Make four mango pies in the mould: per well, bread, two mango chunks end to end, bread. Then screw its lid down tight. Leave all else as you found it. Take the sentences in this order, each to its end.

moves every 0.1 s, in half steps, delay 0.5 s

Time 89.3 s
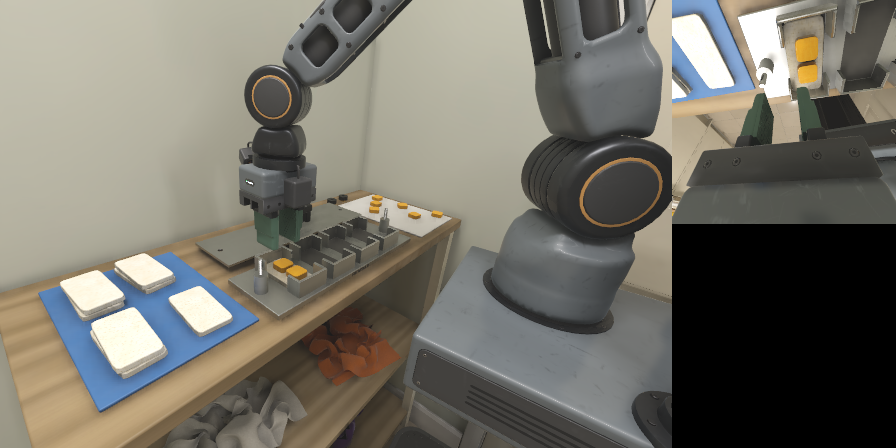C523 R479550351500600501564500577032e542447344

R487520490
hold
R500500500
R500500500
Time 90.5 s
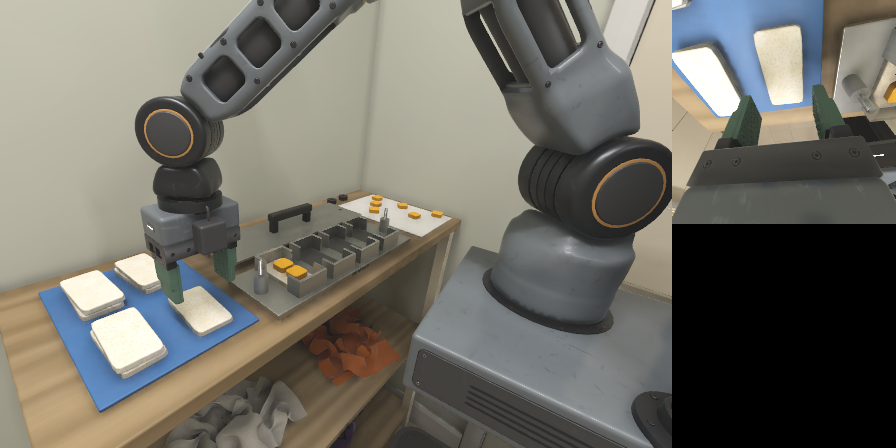C523 R459562338500600500566500575061e524459340

hold
hold
R500500500500500500483
hold
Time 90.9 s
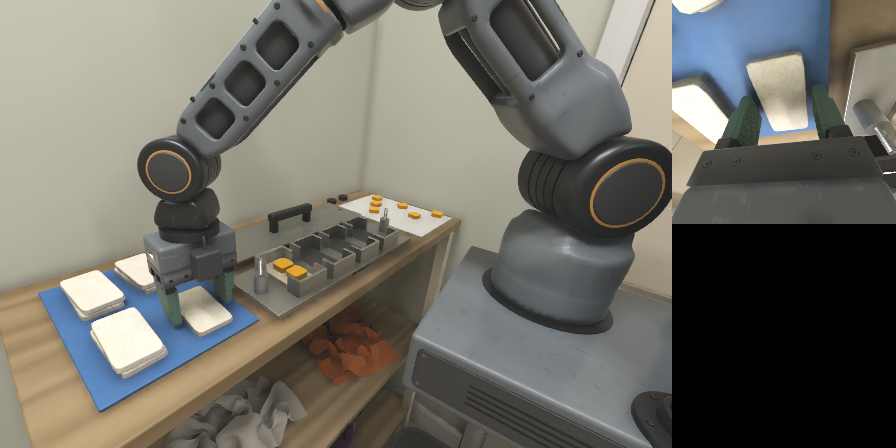C523 R458571340500600500568500573061e519464341

hold
hold
hold
hold
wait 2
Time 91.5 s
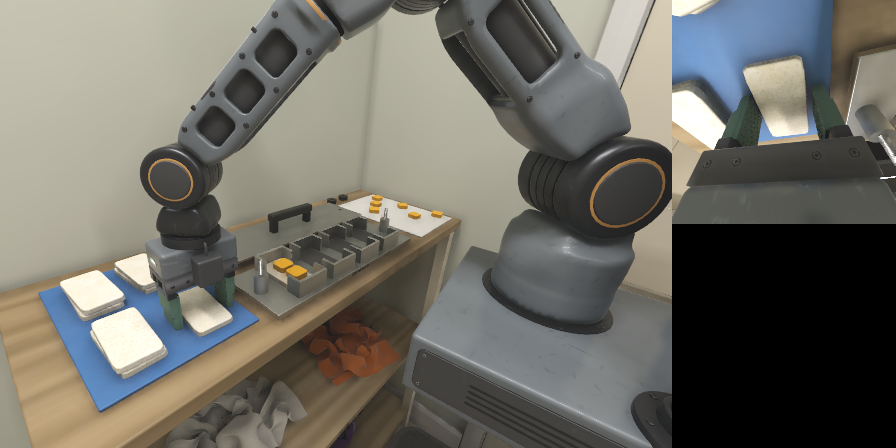C523 R458572339500600500568500573059e519465341

R500480500
R503456502
R513430512499498502500
R529420524
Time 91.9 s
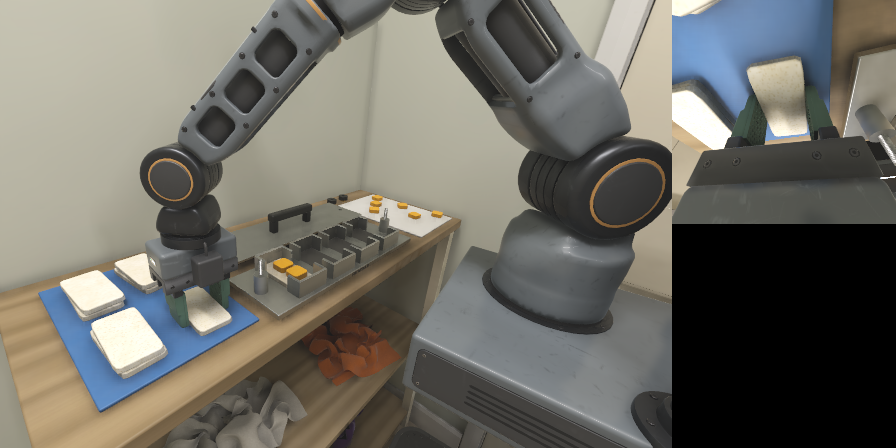C523 R458572339500600500568500573045e519465341

R549428542500498500500
R565448554501496498500
R576470562
R579486564500496500500
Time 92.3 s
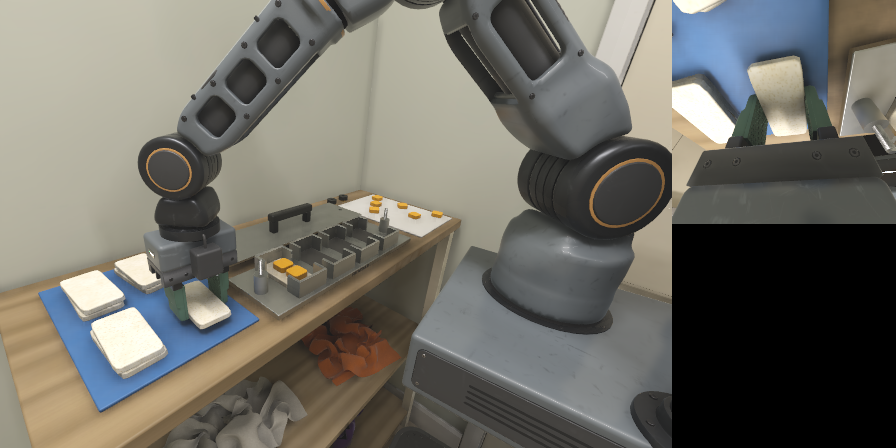C523 R459566340500600500568500573044e524460341

R574508561
R563526552
R544534538501498498500
R528530523
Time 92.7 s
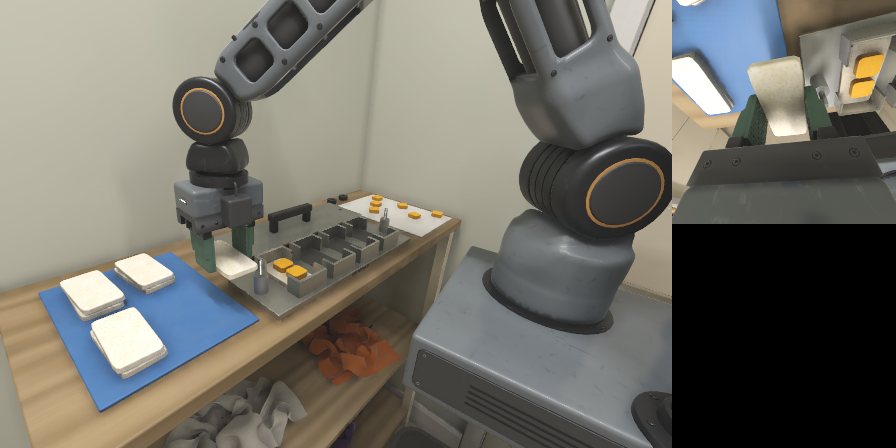C523 R470553349500600500566500575044e537450345

R513518510
hold
hold
R500500500
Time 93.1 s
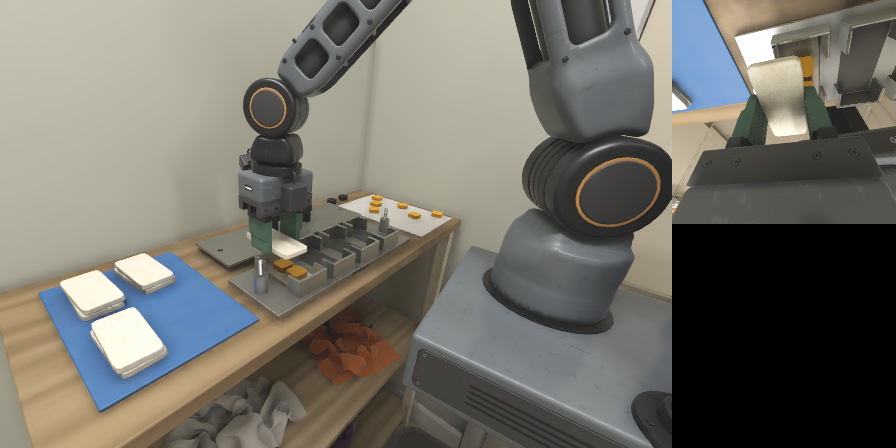C523 R485556361499600500565501576044e543447349

R500504500
R500518500
R500530500
R500532500
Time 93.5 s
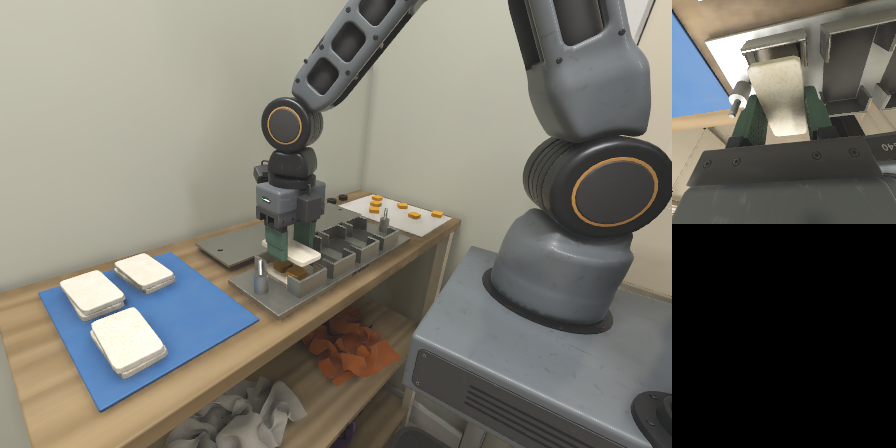C523 R487559362500600500565500576044e543447350

R500524500500500500512
R500514500
hold
hold
hold
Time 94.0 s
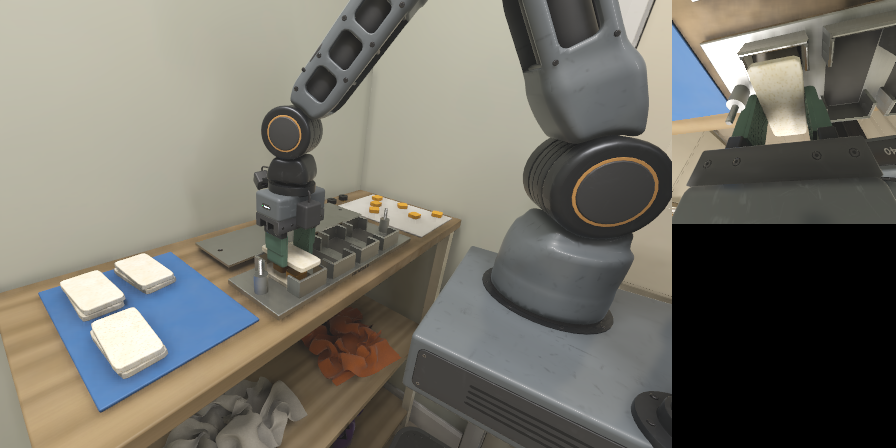C523 R487563362500600500565500576044e539449351

hold
hold
hold
R500476500
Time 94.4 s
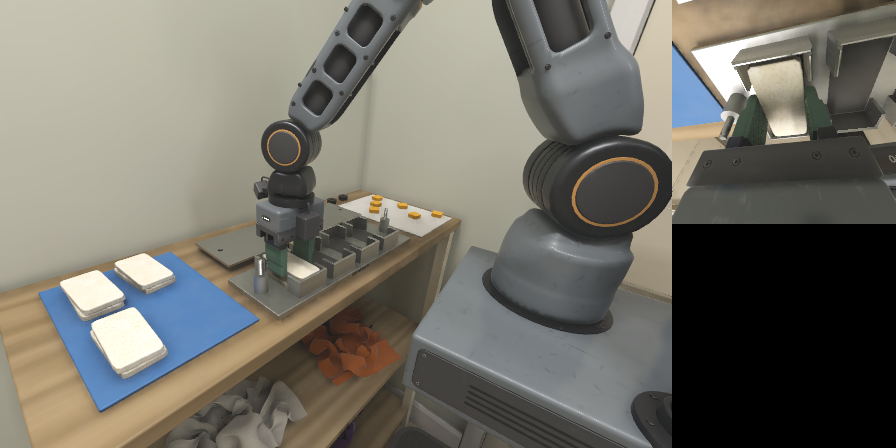C523 R487566362500600500565500576051e538450351

R496450499
R475430496500498500500
R448428493500496500505
R417450490
R398478489500498500500
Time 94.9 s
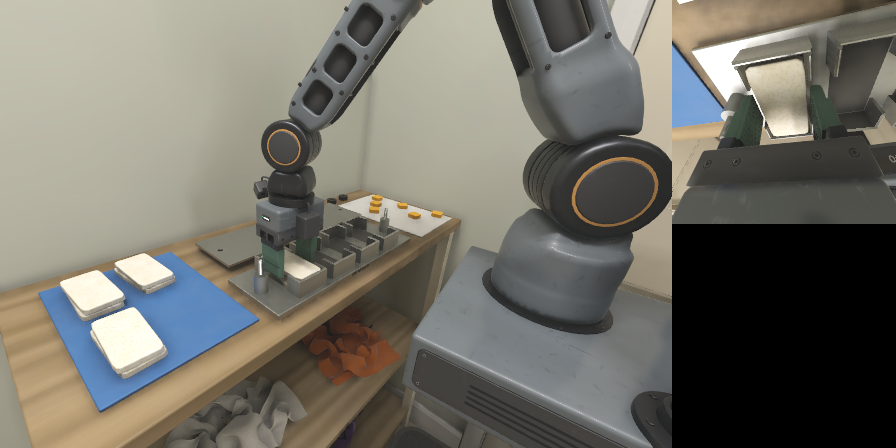C523 R487564362500600500565500576056e539449351

R390496487500496500500
R388502486500496500500
R388508486500496500500
R390514487500496500500
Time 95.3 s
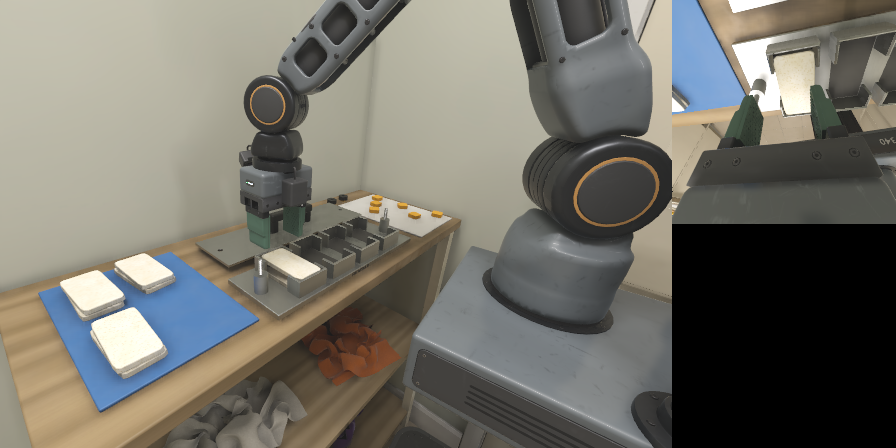C523 R477550361500600500563500577056e541448349

R396520489499496502500
R406526489499496502500
R429530492
R455528494
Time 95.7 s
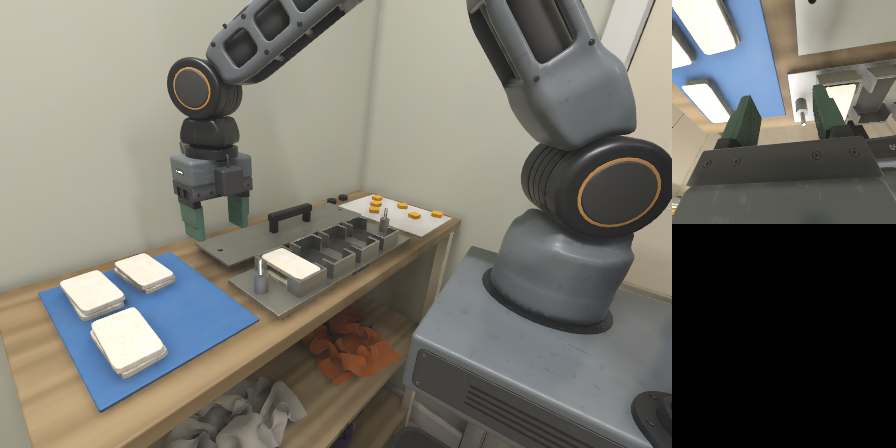C523 R453550358500600500561499579061e525459349

R480516497500498503500
hold
R499500502
hold
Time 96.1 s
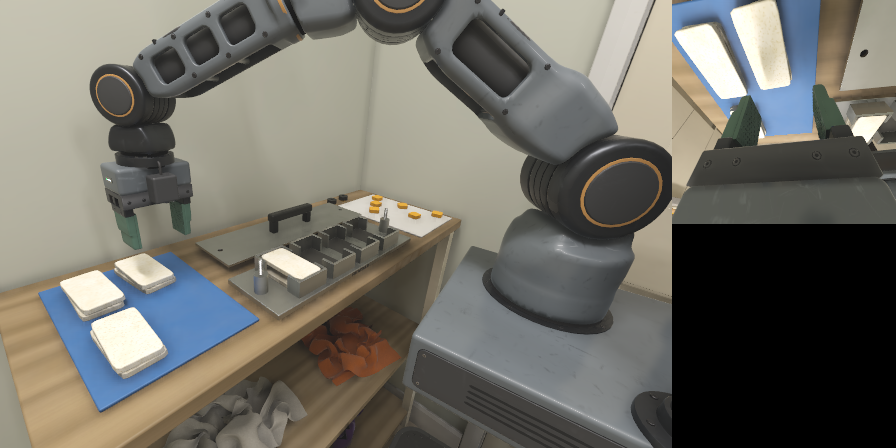C523 R434555356501600500559500580061e512475349

R499504502
R492518507
R486532512
R486546512
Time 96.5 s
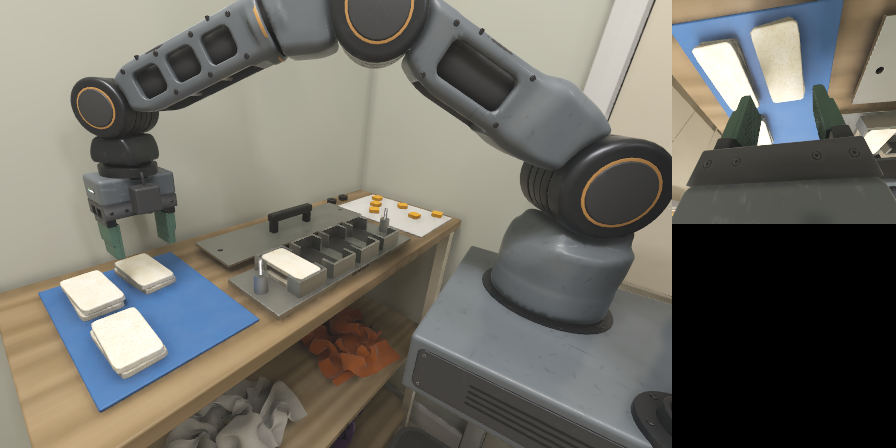C523 R431557356500600500559500581061e510478348

R491550508
R496542505
R499528502500500500500
R500514500
hold
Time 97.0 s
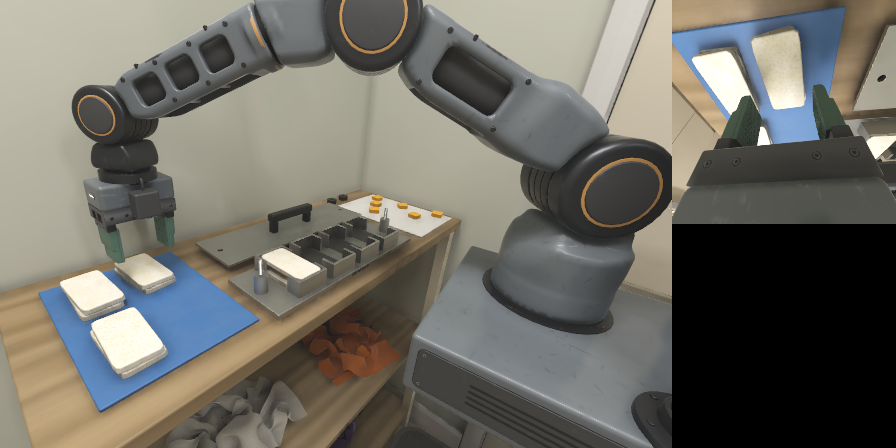C523 R429561358500600500559500581061e507483349

R500500500
R500500500500500500482
hold
hold
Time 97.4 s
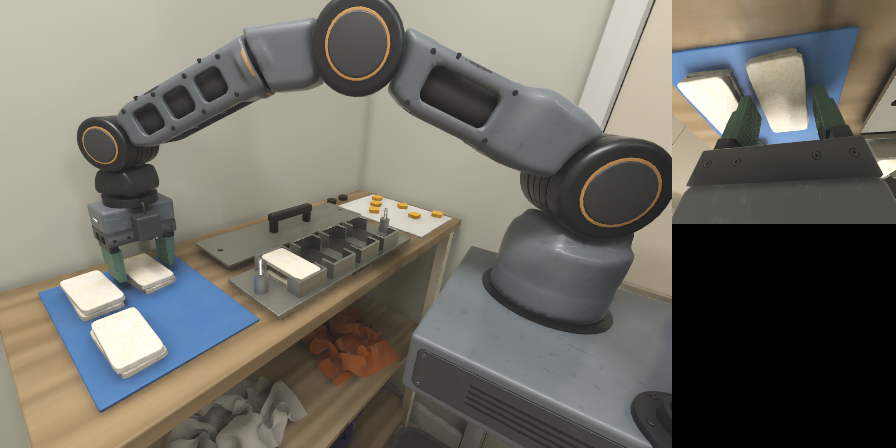C523 R428569358500600500559500581061e506487350

hold
hold
hold
hold
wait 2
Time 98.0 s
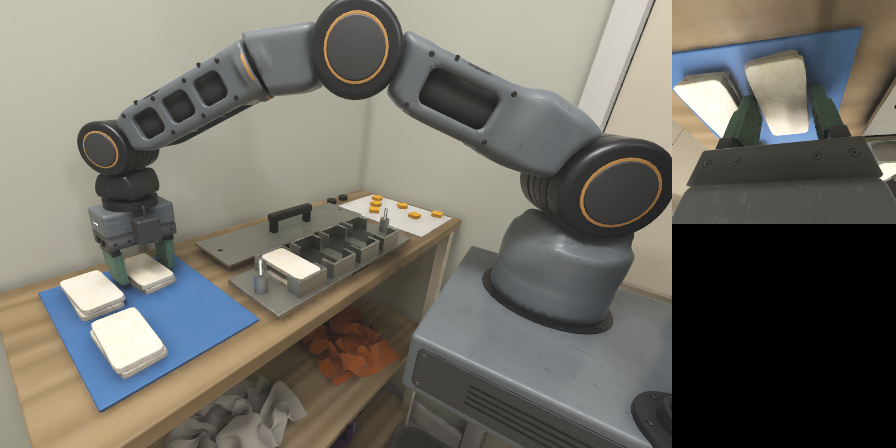C523 R428569358500600500559500581050e505487350

R504478501
R510454503
R540446513500502500500
R574456521
R598472529500504500500
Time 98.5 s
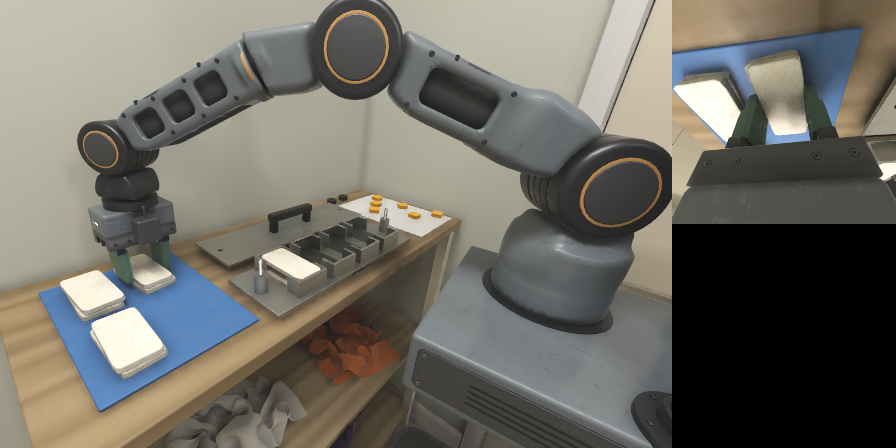C523 R428569358500600500559500581044e505487350

R606488529500504500500
R607498531
R608500529501502498500
R610500530501504498500
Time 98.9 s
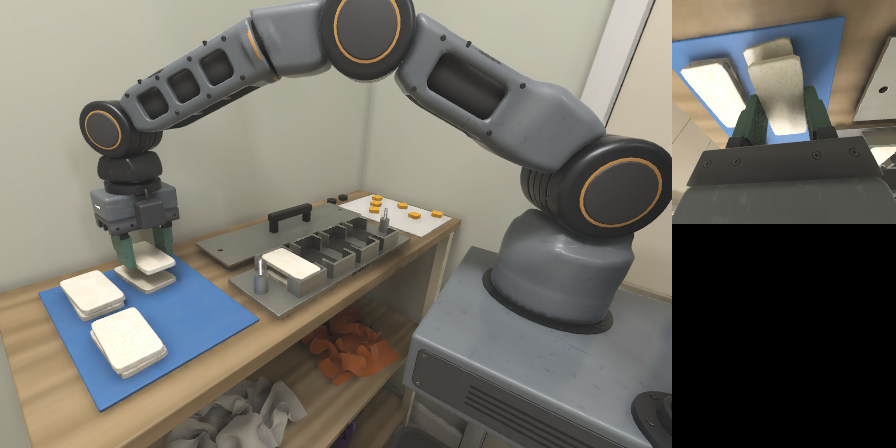C523 R434561360500600500559500580044e512475351

R610500530
R609498532498504499500
R609498532
R603500530501504498500
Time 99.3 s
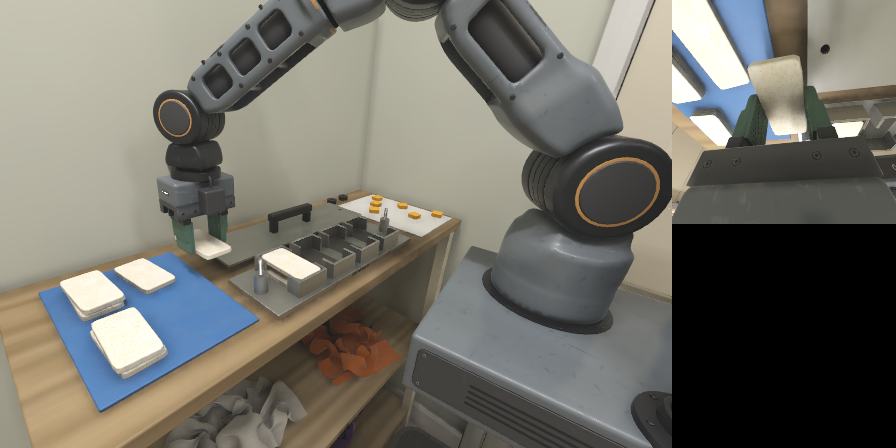C523 R456559366499600500561500579044e526459353

R595500526
R574500521501502498500
R551500516
R524500508
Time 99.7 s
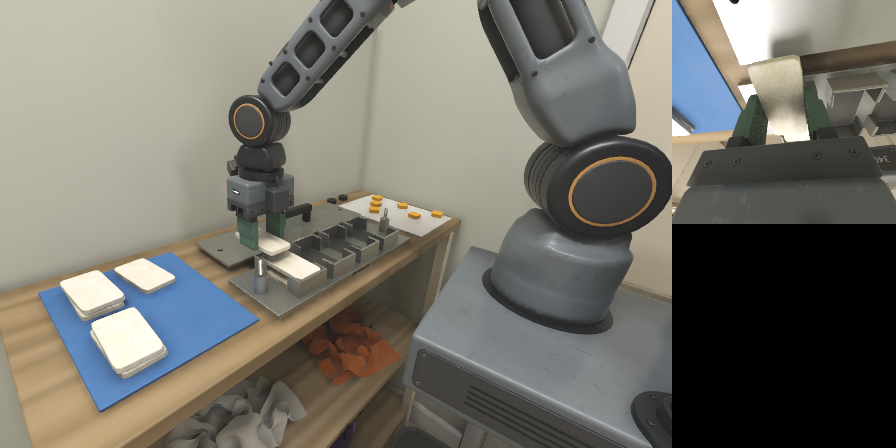C523 R479559372499600500563500577044e539450355

R508500503
hold
R500500500
hold
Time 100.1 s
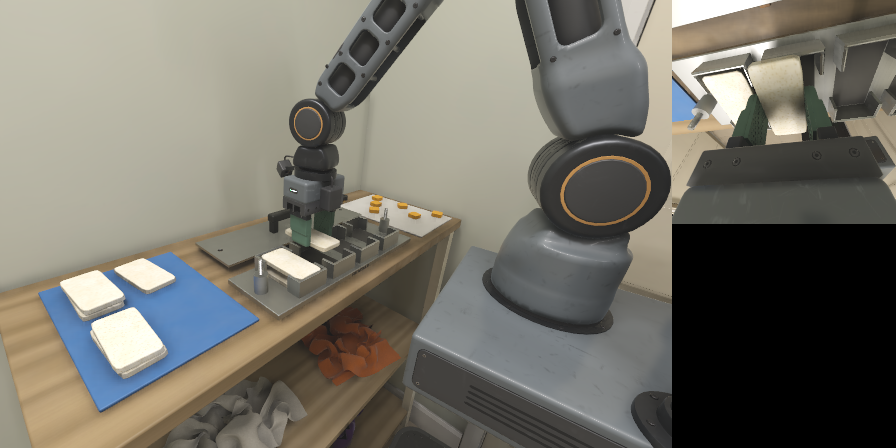C523 R497559377500600500565500576044e548445355

R500502500
R500518500
R501536498
R501544498
R500542500
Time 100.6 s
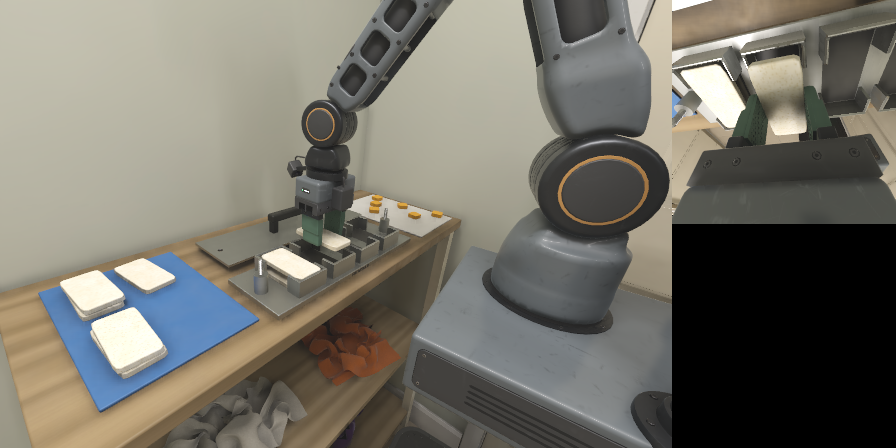C523 R499559377500600501565499576044e549445355

R500534500499500502500
R500524500499500502512
R500512500
hold
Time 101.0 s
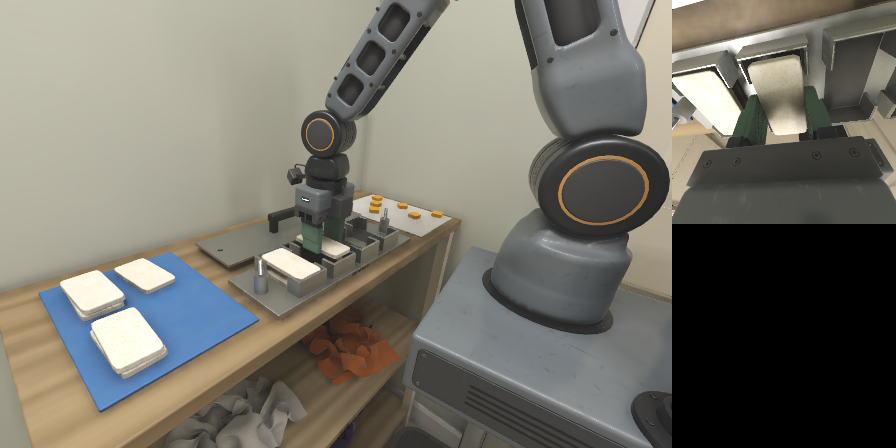C523 R500565377500600501565499576044e545447357

hold
hold
hold
hold
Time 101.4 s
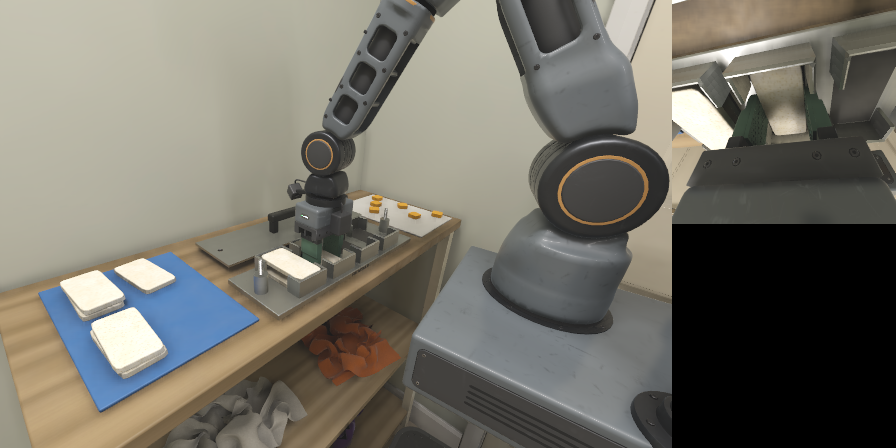C523 R500570377500600500564500576044e541450359

hold
R500476500
R505450504500502500500
R520432523
R539432544500504500500
R555450566500506500500
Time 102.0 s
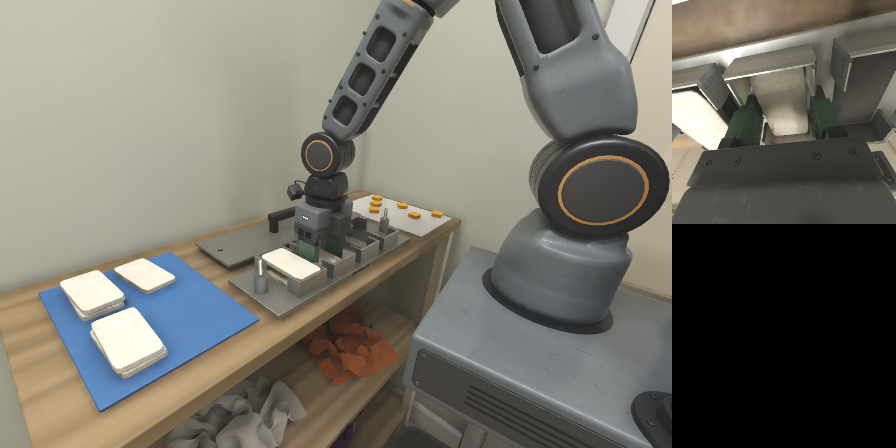C523 R499570377500600500565500576056e541450359

R568472579500506500485
R576488585500506497500
R578496586501506498500
R575500586501504498500
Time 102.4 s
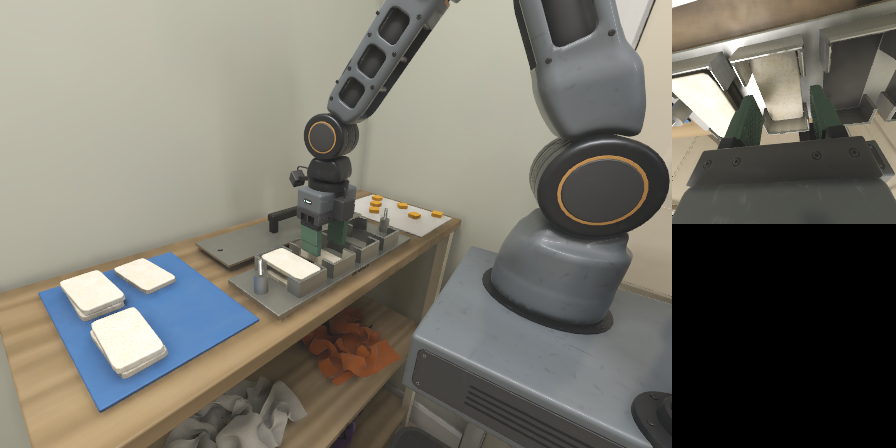C523 R502560380499600500565500576056e552444356

R575502586501504498500
R577502588501506498500
R578502586501506498500
R578502586501506498500
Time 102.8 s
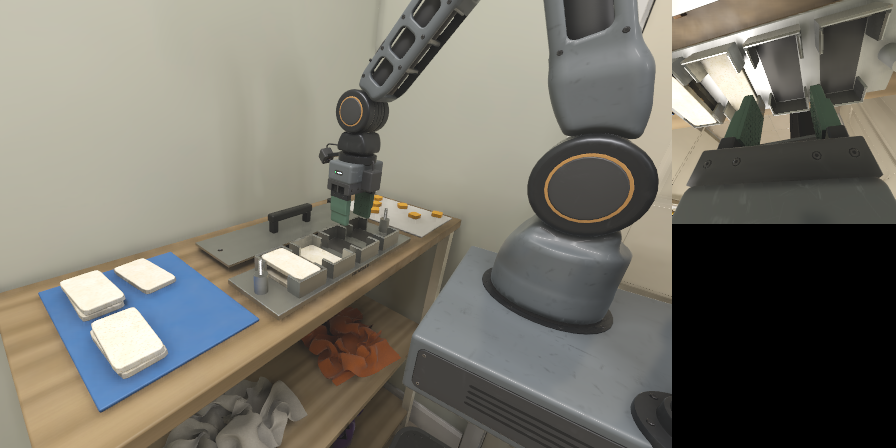C523 R517554396500600499569501572056e560442359

R575504586
R577506588500504500500
R576508585500506500500
R574514581501506498500
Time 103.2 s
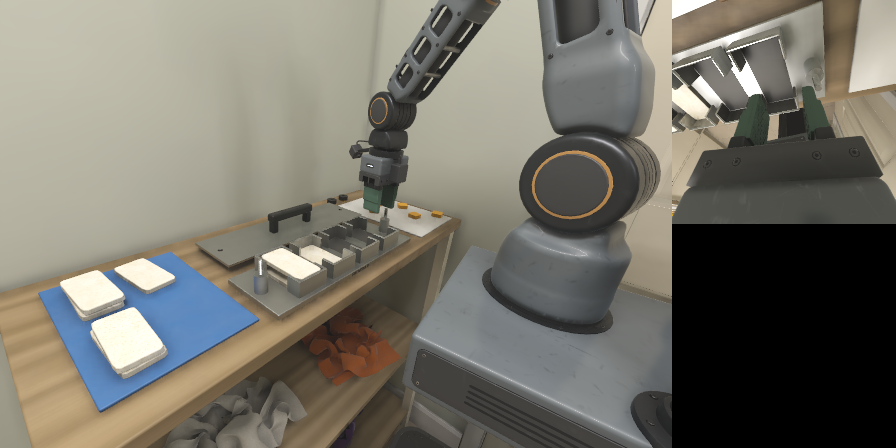C523 R532554414500600500572501570041e564444366

R566520575501504498500
R550524557501504498500
R532522537
R516514519
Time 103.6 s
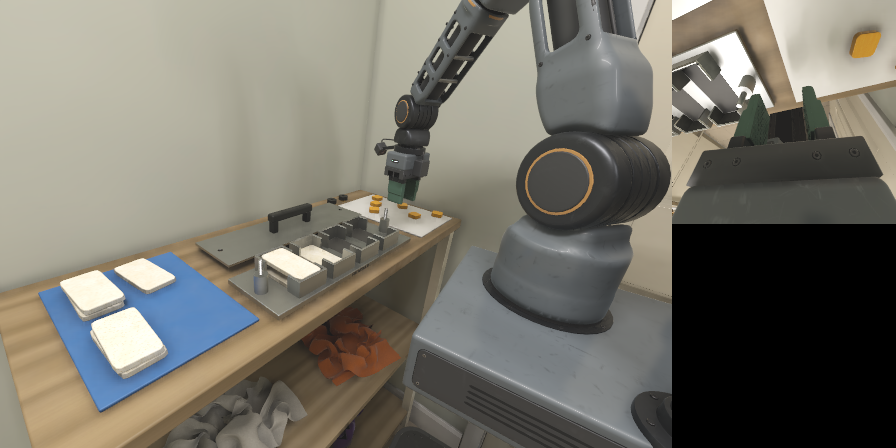C523 R548555432499600499574501567041e568447376

hold
hold
hold
R498518499
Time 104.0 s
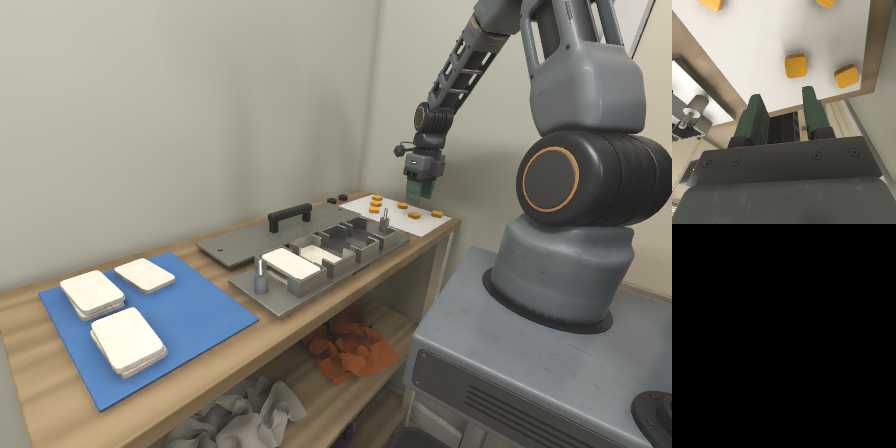C523 R560558445500600499576501565041e571452385

R499538502502502501500
R499550502
R500548500
R500538500
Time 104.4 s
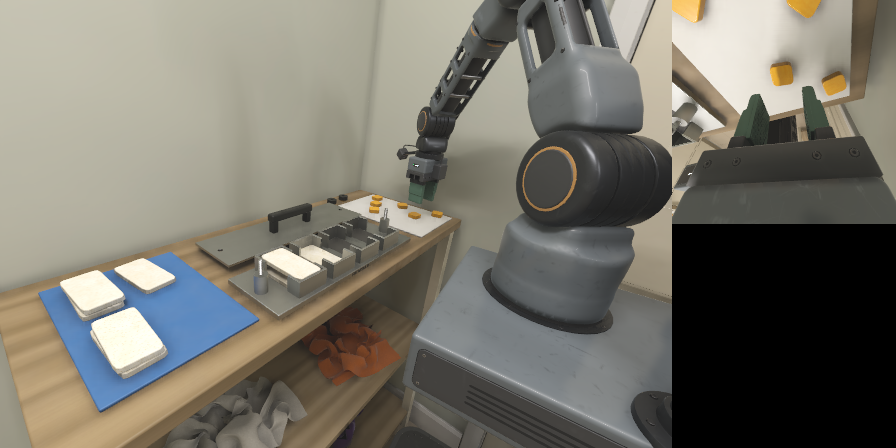C523 R561559447500600500576500565041e571452386

R500526500
R500514500
hold
hold
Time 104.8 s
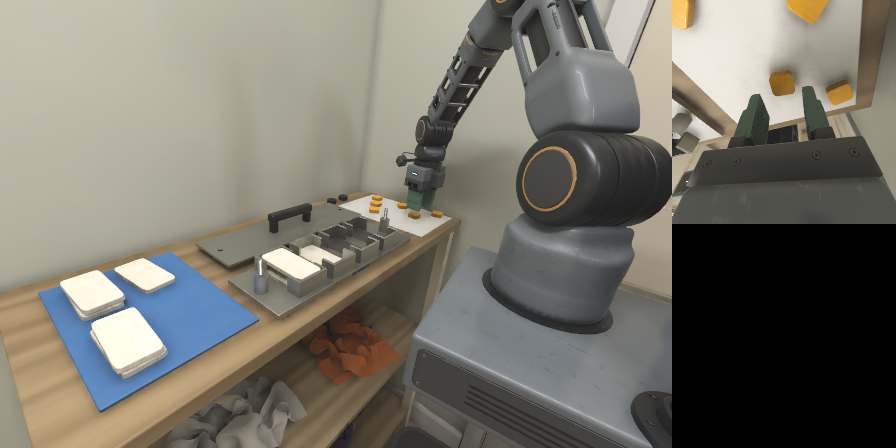C523 R561567447500600500577500564041e570456391

R500498500500500500485
R500500500
hold
hold
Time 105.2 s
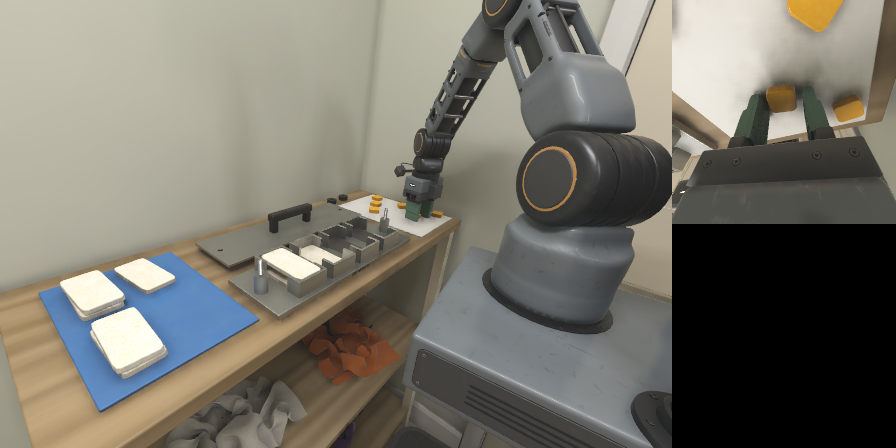C523 R561572447500600500577500564041e570458393

hold
hold
hold
hold
R498476499
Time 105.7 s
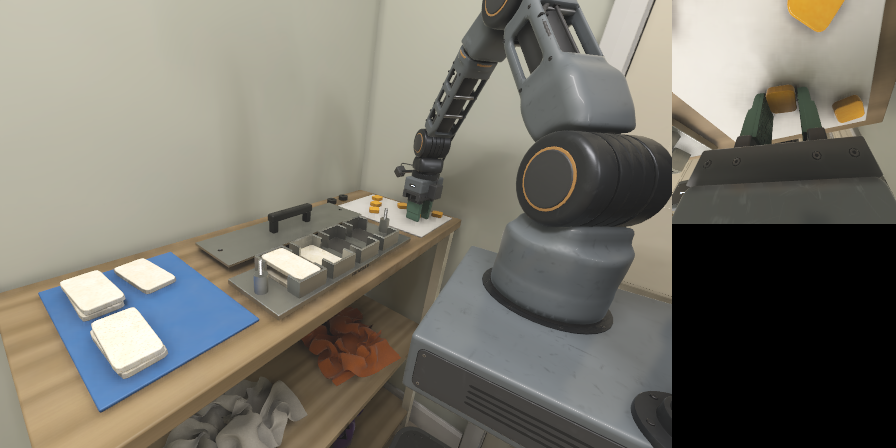C523 R561572447500600500577500564028e570458393

R494452495
R476432475500498500500
R458430453498496499500
R441442436500494500500
R431462426500494500500
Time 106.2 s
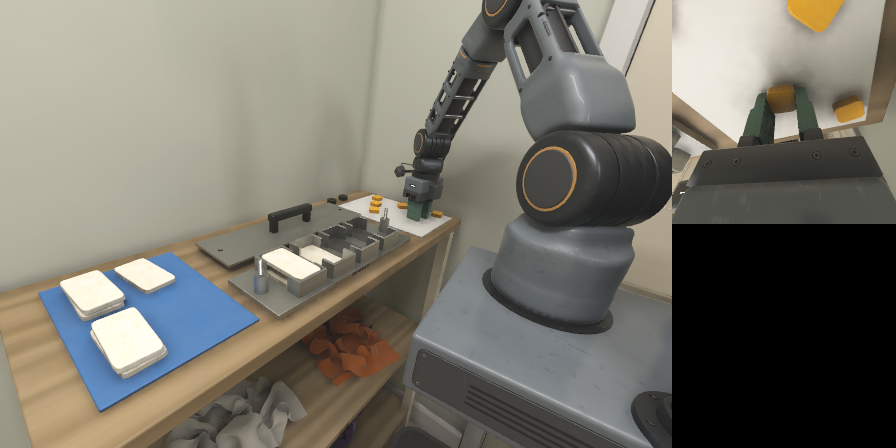C523 R561571447500600500577500564027e570457392

R426478419500494500500
R422486417498494499500
R424494415497494500500
R424498415499494502500
